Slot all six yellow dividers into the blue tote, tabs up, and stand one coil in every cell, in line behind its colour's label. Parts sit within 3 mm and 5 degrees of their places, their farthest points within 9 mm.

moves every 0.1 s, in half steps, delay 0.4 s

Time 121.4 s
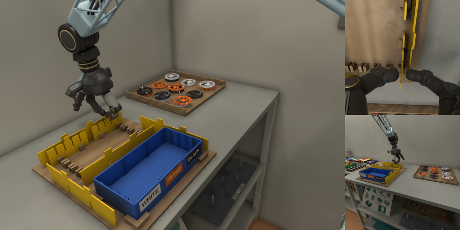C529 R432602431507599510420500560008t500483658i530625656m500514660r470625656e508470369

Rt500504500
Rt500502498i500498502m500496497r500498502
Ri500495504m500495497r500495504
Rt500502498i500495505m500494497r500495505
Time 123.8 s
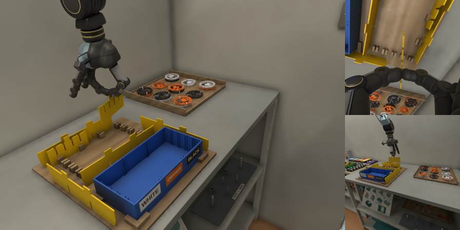C529 R444579420503599511404500528000t500488658i530614666m500507660r470614666e527446361

R544500458500460500500
R546498459500460500500t500513492i500499501m500480486r500499501
R544498458498460499500
R546498459498462499500t500514491i500499500m500478485r500499500
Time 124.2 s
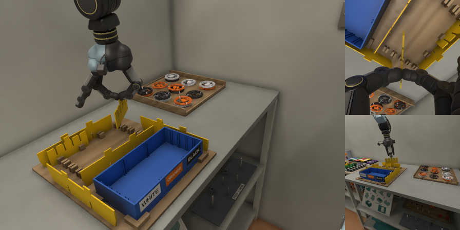C529 R453578412500599512400500500000t500488658i530610669m500507660r470610669e536439359

R545500460498462499500i500501499m500478484r500501499
R546500459500460500500
R544500458501460498500t500515490m500476483
R546500459501460498500
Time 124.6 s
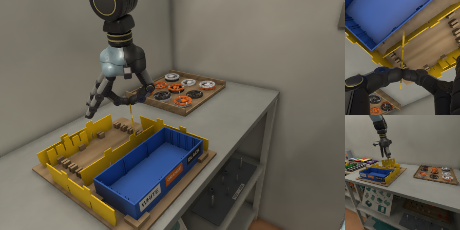C529 R462578403496599511404500471000t500489658i530610669m500507660r470610669e545433357

R543500459498460499500t500516489i500504497m500475481r500504497
R545500460498462499500
R545498460498462499500t500516488i500503498m500474480r500503498
R537506465498466499500
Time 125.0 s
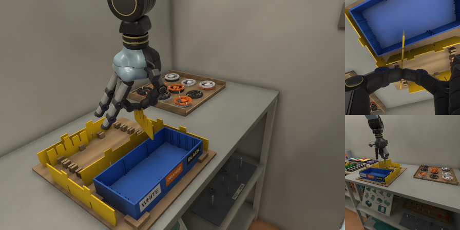C529 R471578394493599511416500446000t500489658i530606671m500507661r470606671e553428354

R527518475498476499500t500517487i500503498m500473478r500503498
R515528486500486500500
R507528493
R501518498
